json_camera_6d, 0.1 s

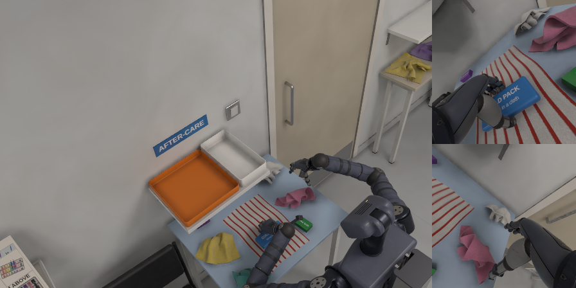R 423 168 2008, 13 69 71, -63 -50 60, 96, tips 15 -12 123, 21 106 124, 4 106 125, -13 107 122, -28 104 102. L 276 441 1971, 8 64 76, 61 57 -55, 71, tips 15 -5 125, 21 -90 125, 4 -90 125, -12 -90 122, -28 -86 109. Base. Camera 1763, -13 -69 -71
{"right": {"position": [0.423, 0.168, 2.008], "rotation": [-0.766, 0.524, -0.372, -0.630, -0.497, 0.597], "gripper": 0.096, "thumb": [0.015, -0.012, 0.123], "index": [0.021, 0.106, 0.124], "middle": [0.004, 0.106, 0.125], "ring": [-0.013, 0.107, 0.122], "little": [-0.028, 0.104, 0.102]}, "left": {"position": [0.276, 0.441, 1.971], "rotation": [0.790, -0.506, 0.345, 0.607, 0.573, -0.551], "gripper": 0.071, "thumb": [0.015, -0.005, 0.125], "index": [0.021, -0.090, 0.125], "middle": [0.004, -0.090, 0.125], "ring": [-0.012, -0.090, 0.122], "little": [-0.028, -0.086, 0.109]}, "base": [0.000, 0.000, 0.000]}

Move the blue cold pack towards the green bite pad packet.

{"right": {"position": [0.423, 0.168, 2.008], "rotation": [-0.766, 0.524, -0.372, -0.630, -0.497, 0.597], "gripper": 0.096, "thumb": [0.015, -0.012, 0.123], "index": [0.021, 0.106, 0.124], "middle": [0.004, 0.106, 0.125], "ring": [-0.013, 0.107, 0.122], "little": [-0.028, 0.104, 0.102]}, "left": {"position": [0.276, 0.441, 1.970], "rotation": [0.791, -0.505, 0.346, 0.607, 0.572, -0.551], "gripper": 0.079, "thumb": [0.015, 0.000, 0.125], "index": [0.021, -0.094, 0.125], "middle": [0.004, -0.094, 0.125], "ring": [-0.012, -0.093, 0.122], "little": [-0.028, -0.093, 0.108]}, "base": [0.000, 0.000, 0.000]}
